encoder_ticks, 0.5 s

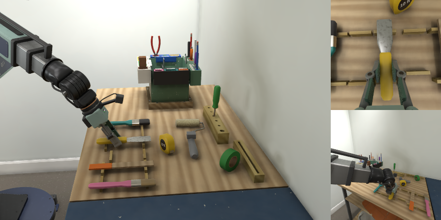R joints 39 71 47 45 25 -50 -52, 570 -330 28, 50 0 -86, 1 -100 0, 24. Torso joints 691. Base. Camera 644 -1292 560, 8 91 -41, 100 -9 0
2494,2860,47,45,2330,1480,1451,24,691,0,0,2048

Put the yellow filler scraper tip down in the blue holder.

2433,2959,43,41,2316,1333,1697,0,691,0,0,2048
